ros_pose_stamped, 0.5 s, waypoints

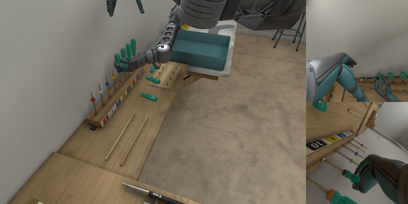R 575 -65 165, 88 -47 -10, 47 88 -4, 18, tips 12 29 124, 21 62 125, 4 61 125, -10 43 55. L 516 -7 423, 0 0 -100, -100 0 0, 96, tips 15 12 123, 21 -106 124, 4 -106 125, -13 -107 122. Base. Camera 532 822 667, -11 -75 -65, -99 14 0
right_pose: {position: {x: 0.5754, y: -0.0648, z: 0.1653}, orientation: {x: 0.166, y: 0.722, z: -0.179, w: 0.648}}
right_gripper: {position: 0.0179}
right_thumb: {thumb_x: 0.0117, thumb_y: 0.0286, thumb_z: 0.1240}
right_index: {index_x: 0.0212, index_y: 0.0622, index_z: 0.1248}
right_middle: {middle_x: 0.0037, middle_y: 0.0609, middle_z: 0.1253}
right_ring: {ring_x: -0.0102, ring_y: 0.0428, ring_z: 0.0555}
left_pose: {position: {x: 0.5157, y: -0.0069, z: 0.4228}, orientation: {x: -0.707, y: 0.707, z: -0.001, w: 0.000}}
left_gripper: {position: 0.0960}
left_thumb: {thumb_x: 0.0151, thumb_y: 0.0120, thumb_z: 0.1231}
left_index: {index_x: 0.0211, index_y: -0.1057, index_z: 0.1242}
left_middle: {middle_x: 0.0040, middle_y: -0.1063, middle_z: 0.1253}
left_ring: {ring_x: -0.0125, ring_y: -0.1069, ring_z: 0.1216}
base: {forward: 0.0000, left: 0.0000, turn_left: 0.000}

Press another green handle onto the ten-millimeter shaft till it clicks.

right_pose: {position: {x: 0.5684, y: -0.0676, z: 0.1388}, orientation: {x: 0.158, y: 0.733, z: -0.187, w: 0.635}}
right_gripper: {position: 0.0027}
right_thumb: {thumb_x: 0.0194, thumb_y: 0.0677, thumb_z: 0.1054}
right_index: {index_x: 0.0207, index_y: 0.0433, index_z: 0.1175}
right_middle: {middle_x: 0.0048, middle_y: 0.0398, middle_z: 0.1143}
right_ring: {ring_x: -0.0101, ring_y: 0.0424, ring_z: 0.0558}
left_pose: {position: {x: 0.5143, y: -0.0068, z: 0.4219}, orientation: {x: -0.707, y: 0.707, z: 0.000, w: 0.000}}
base: {forward: 0.0001, left: 0.0001, turn_left: 0.000}
